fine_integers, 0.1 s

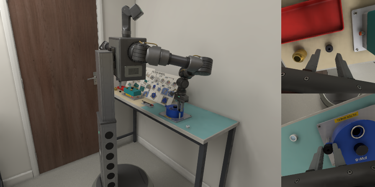R 427 -160 93, -1 0 -100, -20 98 0, 24. L 166 701 67, 0 1 -100, -15 -99 -1, 39. Base. Camera -313 -1297 639, 33 89 -30, 94 -34 1
42726,-16002,9330,3177,-31177,44,2380,16627,70109,6676,-31250,2352,-16,3945,0,0,0

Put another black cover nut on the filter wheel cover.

42765,-15898,9321,7826,-30387,-61,3916,16639,70157,6636,-31255,2353,-14,3945,19,0,-1
